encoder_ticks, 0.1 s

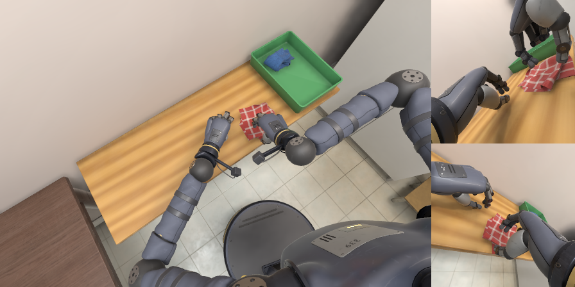R joints 79 19 -102 122 27 -95 105, 461 4 58, 18 1 -98, 98 2 18, 41, tips 15 19 124, 23 75 125, 6 75 125, -10 40 66, -22 39 60. L joints 18 45 -43 113 15 -14 30, 539 95 39, 53 -43 -73, -57 46 -68, 6, tips 15 -36 124, 24 -57 125, 6 -57 125, -10 -40 66, -21 -39 59. Torso joints 639. Base. Camera 228 238 751, 33 -10 -94, -32 -95 -1
2950,2267,891,3434,2357,969,3239,41,15,19,124,23,75,125,6,75,125,-10,40,66,-22,39,60,2250,2561,1559,3328,2215,1885,2394,6,15,-36,124,24,-57,125,6,-57,125,-10,-40,66,-21,-39,59,639,0,0,2048

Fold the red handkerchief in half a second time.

2941,2234,903,3384,2369,961,3241,39,15,21,124,23,74,125,6,74,125,-10,40,65,-21,39,59,2240,2563,1566,3320,2211,1908,2394,6,15,-36,124,24,-57,125,6,-57,125,-10,-40,66,-21,-39,59,639,0,0,2048
